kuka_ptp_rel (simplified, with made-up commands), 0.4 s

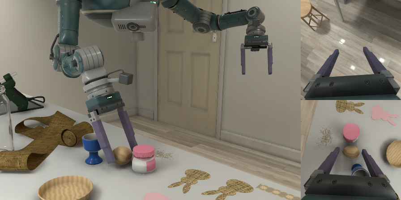R joints 3 10 17 95 20 -79 153, 364 -295 30, 41 8 -91, 19 -98 0, 74. L joints 12 58 -1 85 82 -82 119, 360 345 156, 30 -40 -86, -84 -55 -4, 80. Torso joints 582. Camera 888 -720 311, -69 68 -23, 70 71 0

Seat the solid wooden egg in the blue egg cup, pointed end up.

R: PTP_REL {A1 0.20, A2 -0.51, A3 -0.10, A4 -1.70, A5 -0.62, A6 1.49, A7 -0.03}
R: GRIP(65.0)
